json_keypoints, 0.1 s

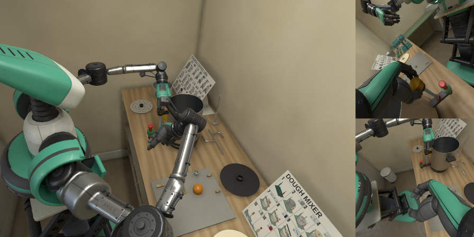R 307 -170 412, -68 17 -71, 58 72 -38, 29, tips 15 25 124, 24 69 125, 6 69 125, -10 40 66, -21 39 60. L 536 169 256, -7 -16 -98, 40 90 -17, 31, tips 17 -24 124, 24 -70 125, 6 -70 125, -10 -42 56, -22 -42 51. Base. Camera 34 -704 1034, 45 63 -64, 84 -54 6
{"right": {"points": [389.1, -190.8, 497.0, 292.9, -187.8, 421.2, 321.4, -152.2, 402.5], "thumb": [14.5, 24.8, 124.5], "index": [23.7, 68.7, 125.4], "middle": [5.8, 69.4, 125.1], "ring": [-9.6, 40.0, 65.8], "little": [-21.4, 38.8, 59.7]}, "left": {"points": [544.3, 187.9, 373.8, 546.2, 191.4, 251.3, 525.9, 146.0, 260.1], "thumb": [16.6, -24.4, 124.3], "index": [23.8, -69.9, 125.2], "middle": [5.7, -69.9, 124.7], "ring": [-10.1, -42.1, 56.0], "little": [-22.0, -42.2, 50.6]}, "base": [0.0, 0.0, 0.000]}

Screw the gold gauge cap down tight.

{"right": {"points": [389.3, -191.2, 496.9, 293.0, -188.3, 421.1, 321.7, -152.5, 402.3], "thumb": [14.7, 24.2, 124.5], "index": [23.7, 68.5, 125.4], "middle": [5.8, 69.5, 125.1], "ring": [-9.6, 39.9, 65.7]}, "left": {"points": [549.3, 185.3, 375.4, 547.3, 182.3, 254.1, 527.0, 154.1, 260.3], "thumb": [16.2, -40.8, 120.2], "index": [22.5, -62.3, 123.8], "middle": [5.6, -62.0, 122.0], "ring": [-10.2, -42.3, 55.9], "little": [-21.5, -41.7, 50.9]}, "base": [0.0, -0.1, 0.000]}
